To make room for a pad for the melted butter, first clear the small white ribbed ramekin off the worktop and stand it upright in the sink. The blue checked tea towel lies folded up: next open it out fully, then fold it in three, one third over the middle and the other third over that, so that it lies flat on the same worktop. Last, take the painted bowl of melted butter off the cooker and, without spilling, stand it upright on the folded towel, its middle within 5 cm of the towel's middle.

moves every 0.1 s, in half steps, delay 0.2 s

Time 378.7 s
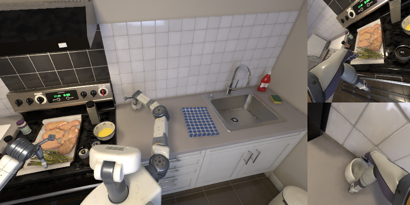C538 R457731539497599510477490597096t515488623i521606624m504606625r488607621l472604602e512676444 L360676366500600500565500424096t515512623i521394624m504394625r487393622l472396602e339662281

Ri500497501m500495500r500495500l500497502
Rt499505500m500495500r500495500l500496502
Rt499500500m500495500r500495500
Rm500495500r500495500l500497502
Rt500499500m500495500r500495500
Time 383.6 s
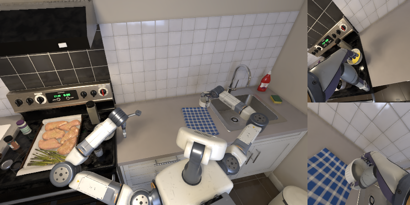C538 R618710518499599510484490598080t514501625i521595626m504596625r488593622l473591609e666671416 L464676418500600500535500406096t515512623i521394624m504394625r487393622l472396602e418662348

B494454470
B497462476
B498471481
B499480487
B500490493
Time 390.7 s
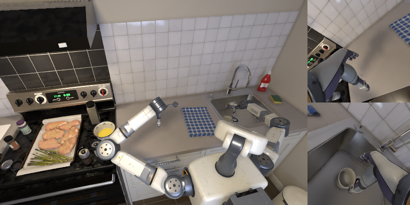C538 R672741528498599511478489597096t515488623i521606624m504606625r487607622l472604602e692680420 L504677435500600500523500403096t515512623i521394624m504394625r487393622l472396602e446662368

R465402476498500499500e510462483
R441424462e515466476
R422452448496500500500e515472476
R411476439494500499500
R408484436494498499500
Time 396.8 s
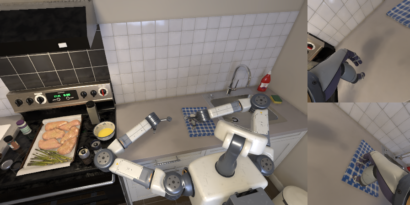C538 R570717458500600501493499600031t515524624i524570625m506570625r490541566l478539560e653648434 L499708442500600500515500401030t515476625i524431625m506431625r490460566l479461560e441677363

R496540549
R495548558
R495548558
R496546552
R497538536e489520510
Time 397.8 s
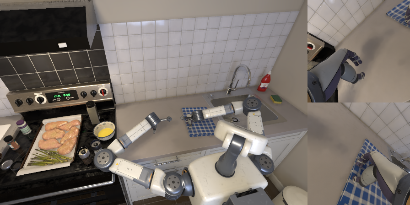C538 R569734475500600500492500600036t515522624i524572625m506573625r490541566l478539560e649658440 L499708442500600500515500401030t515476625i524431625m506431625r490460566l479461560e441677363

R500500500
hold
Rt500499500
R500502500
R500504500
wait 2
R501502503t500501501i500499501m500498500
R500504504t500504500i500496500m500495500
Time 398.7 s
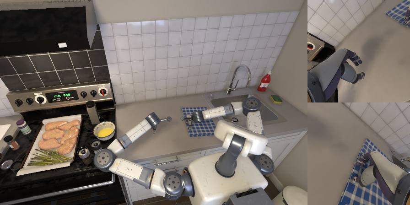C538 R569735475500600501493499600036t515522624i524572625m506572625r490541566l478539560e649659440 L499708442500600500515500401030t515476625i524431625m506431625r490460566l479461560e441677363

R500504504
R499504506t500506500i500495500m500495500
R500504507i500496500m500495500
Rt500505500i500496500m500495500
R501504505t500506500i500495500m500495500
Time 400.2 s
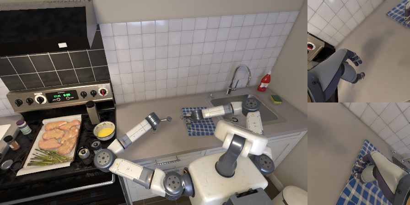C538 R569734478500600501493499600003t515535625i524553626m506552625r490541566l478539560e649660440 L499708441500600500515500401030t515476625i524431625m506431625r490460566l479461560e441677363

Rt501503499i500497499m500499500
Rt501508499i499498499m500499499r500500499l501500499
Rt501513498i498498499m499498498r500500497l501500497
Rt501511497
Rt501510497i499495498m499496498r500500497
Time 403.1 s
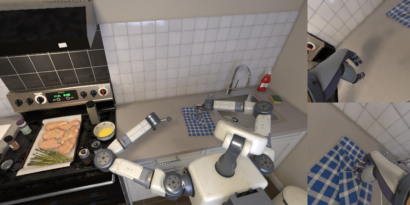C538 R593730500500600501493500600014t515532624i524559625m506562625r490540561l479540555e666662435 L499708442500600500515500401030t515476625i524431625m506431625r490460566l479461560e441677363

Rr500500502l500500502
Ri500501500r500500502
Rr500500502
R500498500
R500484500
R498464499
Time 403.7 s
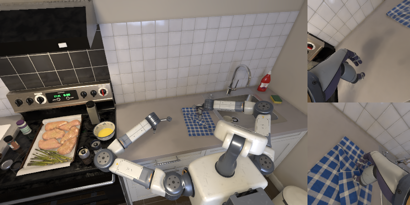C538 R593730500500600501493500600031t515524624i523570625m506570626r490540566l478539560e666662435 L499708442500600500515500401030t515476625i524431625m506431625r490460566l479461560e441677363

R497446493
R492438486e500468488
R479448461
R464470433
R451488411
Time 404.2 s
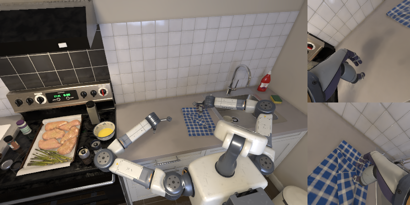C538 R592719498500600501493499600031t515524624i523570625m506570626r490540566l479539560e666657433 L499708442500600500515500401030t515476625i524431625m506431625r490460566l479461560e441677363

R446498404e479476499
R444502400e470474503
R443502397e465474504
R446502404e459478505
R451502411e456480506
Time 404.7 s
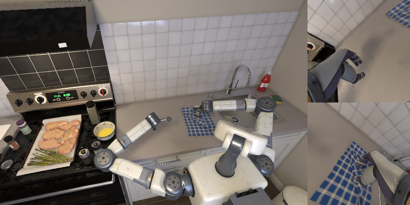C538 R579717475500600501493499600031t515524624i523570625m506570626r490540566l479539560e661651433 L499708442500600500515500401030t515476625i524431625m506431625r490460566l479461560e441677363

R462502432e462484505
R475502452e472488504
R487502476
hold
hold
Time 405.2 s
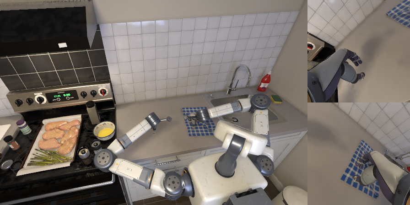C538 R570717457500600501493499600031t515524624i523570625m506570626r490540566l479539560e652647434 L499708442500600500515500401030t515476625i524431625m506431625r490460566l479461560e441677363

R500500500
hold
R499506502t500497500i500503500m500503499
R499524506500502500500
R497546512500504500500m500502500
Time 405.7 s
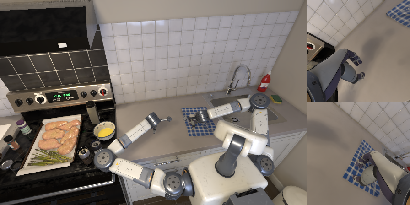C538 R569717457500600501493499600031t515524624i523570625m506570626r490540566l479539560e652647434 L499708442500600500515500401030t515476625i524431625m506431625r490460566l479461560e441677363

R497564517500506500500
R497564517e482530517
R499552513500502500500e485522512
R500536507500502500500
R501528503
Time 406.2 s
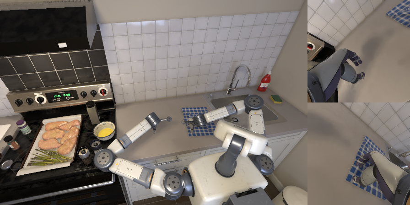C538 R569731461500600500496500600036t515522624i523572625m506572626r490540566l479539560e648654438 L499708442500600500515500401030t515476625i524431625m506431625r490460566l479461560e441677363

R500520500
hold
R500504500
R500502500
hold
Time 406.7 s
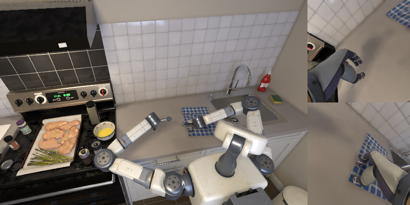C538 R569735461500600500496500600036t515522624i523572625m506572625r490540566l479539560e647656439 L499708442500600500515500401030t515476625i524431625m506431625r490460566l479461560e441677363

Rt500504500i500496500m500496500
R499502502t500505500i500495500m500495500
R501502503i500495500m500495500
R500502504t500505500i500495500m500495500
R500502504i500495500m500495500
R500502504t500504500i500495500m500495500
R501502505t500505500i500495500m500495500
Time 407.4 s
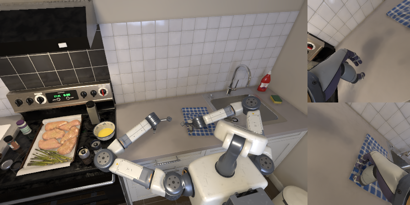C538 R569735462500600500496500600025t515526624i523566625m506566625r490540566l479539560e647656439 L499708442500600500515500401030t515476625i524431625m506431625r490460566l479461560e441677363

R500502507i500495500m500495500
Rt500505500i500494500m500495500
R500502504t500505500i500494500m500494500
R500502504t500506500i500494500m500494500
R500502507t500506500i500494500m500494500
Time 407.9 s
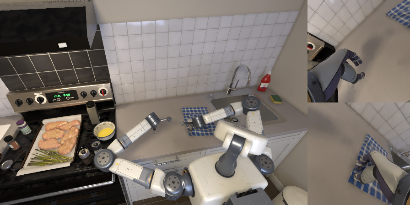C538 R568735463500600500496500600013t515531625i524558626m506559626r490540566l479539560e647656439 L499708442500600500515500401030t515476625i524431625m506431625r490460566l479461560e441677363

Rt500506500i500494500m500494500
R500504504t500506499i500494499m500494499
R500504504t500508499i500494498m500493499
R499504506t501506498i500497499m500497498
R500504507t501512497i499496499m499496498r500500499l500500499
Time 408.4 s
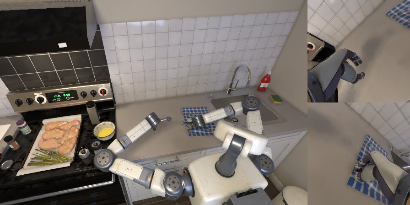C538 R568735464500600500497500600002t515535626i524551626m507552626r490540566l479539560e647657439 L499708442500600500515500401030t515476625i524431625m506431625r490460566l479461560e441677363

R500504504t501516495i498494498m499494497r500500497l501500497
hold
Rr500500497
Rr500500497l501500497
hold
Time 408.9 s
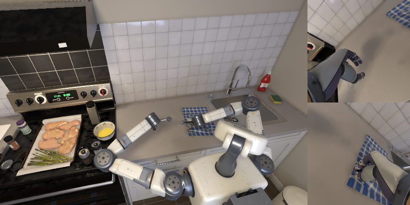C538 R568735465500600500496500600000t514535626i524549625m507551626r490540563l479539557e647657439 L499708441500600500515500401030t515476625i524431625m506431625r490460566l479461560e441677363

R502498504t502516495r500500497
R509484512500498500500t502517495i498494498m499493497r500501497l500500498
R514464523500496500500l500500498
R521444534500494500500r500501498l500500498e535474481
R524436538500494500500r500501498l500501498e537472478
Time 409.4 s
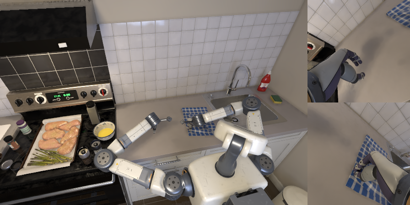C538 R569734466501600500496500600000t514535626i524549625m507552626r490540560l479539554e648656439 L499708442500600500515500401030t515476625i524431625m506431625r490460566l479461560e441677363

R521446531
R513462522500498500500r499501499
R507482511500498500500m499492496r499501499l500501499
hold
Rr500502499l500501499
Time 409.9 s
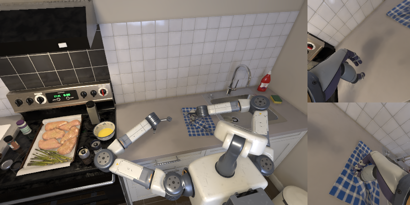C538 R574720474501600500492500600000t514535626i524549625m507552627r490541557l479540552e656652435 L499708442500600500515500401030t515476625i524431625m506431625r490460566l479461560e441677363

R498500499
hold
hold
R512488512502500501500 L511502502
R523472524502498501500 L525502506
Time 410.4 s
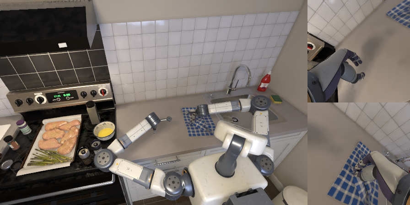C538 R574720474500600500492500600000t515535626i524549625m507552627r490543556l478542551e656652435 L499708442500600500515500401030t515476625i524431625m506431625r490460566l479461560e441677363

R540452538504496500500 L540504511
R551442550506494501500 L553506513
R558434559506494501500e550490472 L561510516
R561430561506494501500e546490472 L565510516
R562430564507494500500e542494474 L571510518
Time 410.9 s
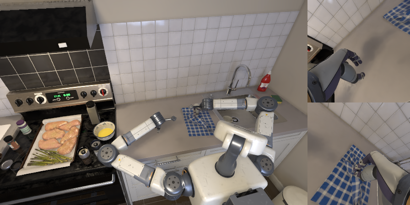C538 R584708484500600504488496599000t515535626i524549625m507552627r490543556l478542551e666650430 L509709444500600500515500401030t515476625i524431625m506431625r490460566l479461560e445676372

R564436565509494501500e539502479 L578510517
R564448565511494502500e537508482 L590512522500504500500
R565460563512494503500e535514484 L602514525500506500500
R561476558512494503500e529516487 L608514526500508500500
R556484553512496503500 L610514527500508500500
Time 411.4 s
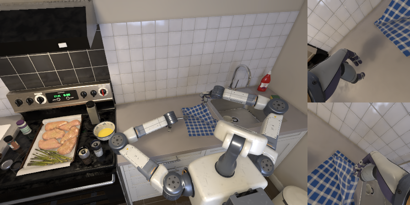C538 R600694500498599512483488598000t515535626i524549625m507552627r490543556l478542551e675651425 L530712449500600500513500401030t515476625i524431625m506431625r490460566l479461560e457675391

R553488551512496503500 L610514527500508500500e587492572
R551490550512496503500 L608516526500508500500e584496563
R548490548511496502500 L600514524501508498500e583498553
R544490543511498502500 L591514520501506498500
R531492533509498501500 L569508517501504498500
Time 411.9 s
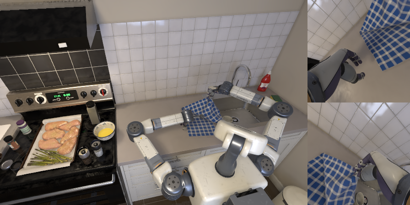C538 R613690514495598521479478595000t515535626i524549625m507552627r490543556l478542551e681655423 L558716456500600500506500400030t515476625i524431625m506431625r490460566l479461560e479674408

R521496520 L545506511
R511496509 L520502505500502500500
R502498504502500501500 L506500501
hold
hold
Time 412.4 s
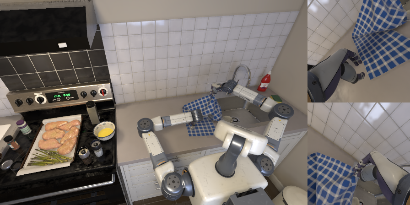C538 R618689519494597525478474594000t515535626i524549625m507552627r490543556l478542551e682657423 L569717459500600500504500400030t515476625i524431625m506431625r490460566l479461560e488674413

hold
hold
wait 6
L503520499t500503500i500497500m500497500
L504542498500502500500
R500500500 L507562497500504500500m500497500
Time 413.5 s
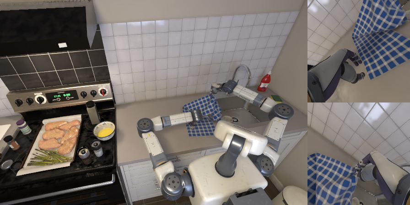C538 R618689519494597525479474594000t515535626i524549625m507552627r490543556l478542551e682657423 L569718459500600500504500400031t515476625i524430625m506431625r490460566l479461560e488675413

L505566499e501530503
L505558499500502500500
L504542498500502500500
L501530498
L500522500
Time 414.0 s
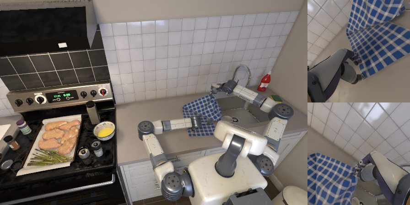C538 R618689519494597525479474594000t515535626i524549625m507552627r490543556l478542551e682658423 L570732458500600500502500400036t515479625i524428625m506428625r490460566l479461560e488681414

L500514500
hold
hold
L499502502t500494500i500504500m500505500
L500504504
Lt500494500i500504500
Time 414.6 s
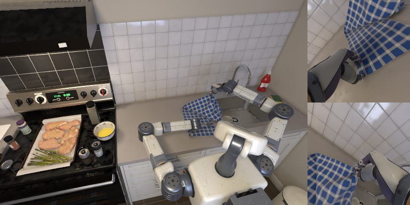C538 R618689519494597526479474594000t515535626i524549625m507552627r490543556l478542551e682658423 L570735458500600500501500400036t515478625i524428625m506428625r490460566l479461560e488684414

L501504505t500494500i500504500m500505500
L500504507i500504500
Lt500494499i500504500m500505500
L499504506t500494499i500504500m500505500
L499504506t500495500i500504500m500505500
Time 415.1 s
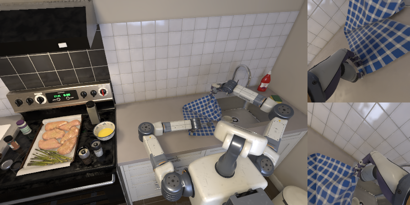C538 R618689519494597526479474594000t515535626i524549625m507552627r490543556l478542551e682658423 L570735459500600500501500400022t515471625i524435625m506435625r490460566l479461560e489684414

L499504506i500504500m500505500
L500502504t500496500i500504500m500505500
L500504504t500495500i500504500m500505500
L501504505t500494500i500505500m500505500
L499504506t501494500i500505500m500505500
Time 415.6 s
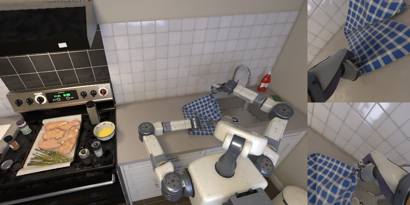C538 R618689519494597526479474594000t515535626i524549625m507552627r490543556l478542551e682658423 L570735460500600500501500400010t515466625i524440625m506442625r490460566l479461560e489684414

L499504506t501493499i500505500m500505500
L499504506t501492499i500505500m500505500
L499504506t501496499i500506500m500506500
Li500507499m500507499
Lt501493498m500503498
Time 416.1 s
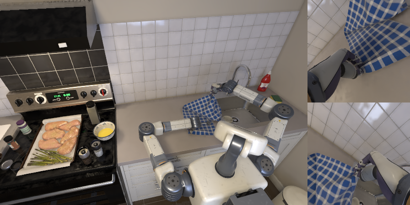C538 R618689519494597526479474594000t515535626i524549625m507552627r490543556l478542551e682658423 L570735462500600500501500400003t514464626i524446626m506447626r490460566l479461560e489684414

Lt501487497i498504498m500504497r500500499l500500499
Lt501482495i498505498m499506497r500500497l501500497
Lm499507497
Li498506498r500500497
Lr500500497l501500497
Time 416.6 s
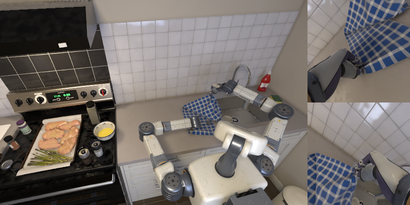C538 R618689519494597526479474594000t515535626i524549625m507552627r490543556l478542551e682658423 L570735462500600500501500400002t514464626i525448626m507448627r490460564l479461558e489684414

L495498504t502483494i498507497
L489482510500498500500m499508496r500500497
L481462519500496500500t502482495r500500497l500500498
L475440525500494500500l500500498e491464495
L473436525500492500500r500499497l500499498e490464494
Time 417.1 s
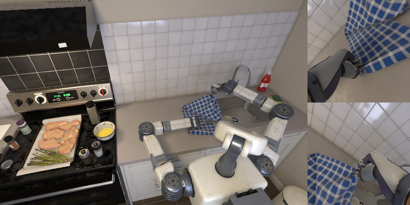C538 R618689519494597525479474594000t515535626i524549625m507552627r490543556l478542551e682658423 L569733463500600500502500400001t514464626i525448626m507448627r490460560l479461554e488683414

L479448520e490472494
L485468512500496500500l500499499e493484496
L493484507r499499499l500499499
hold
Lr499499499l500499499
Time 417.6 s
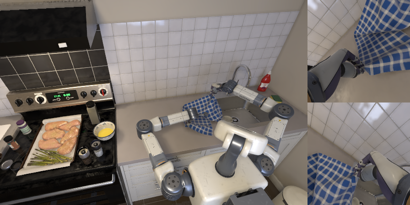C538 R618689519494597525479474594000t515535626i524549625m507552627r490543556l478542551e682657423 L563721468500600500506500400001t514464626i525448626m507447627r491459557l479460552e487676413

Lr500498499
hold
hold
R501498491 L485490491502500501500
R500494481 L468478480
R500490469 L446460469503502499500
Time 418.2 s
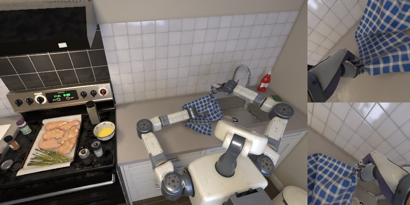C538 R618689519494597525479474594000t515535626i524549625m507552627r490543556l478542551e683657422 L563720468500600500507500400001t515464626i525448626m507447627r490457556l478459551e486676412

R500486462 L432450461504504500500
R499488455 L422442455504502500500e425470447
R500488453 L419440453504502500500
R500486453 L416438453504502500500
R499486455e518494478 L416438453504504500500
